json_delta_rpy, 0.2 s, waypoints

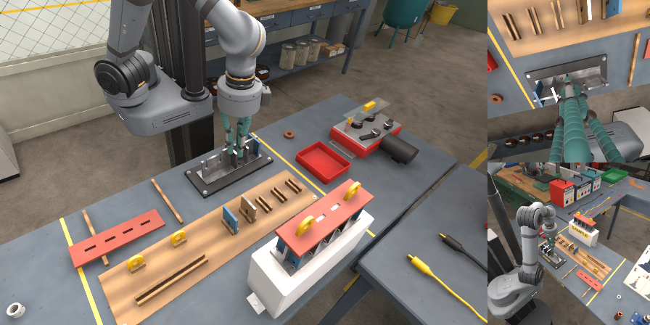R -40 415 93, 0 0 -100, 86 51 0, 16. Base. Camera 304 847 595, -46 -53 -71, -79 61 6

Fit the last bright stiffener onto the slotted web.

{"arm": {"position": {"x": 8.8, "y": 22.0, "z": 13.1}, "rotation": {"roll": -0.2, "pitch": 0.2, "yaw": -0.6}, "grip": 0.20}, "base": {"forward": 0.4, "left": 0.0, "turn_left": 0.0}}
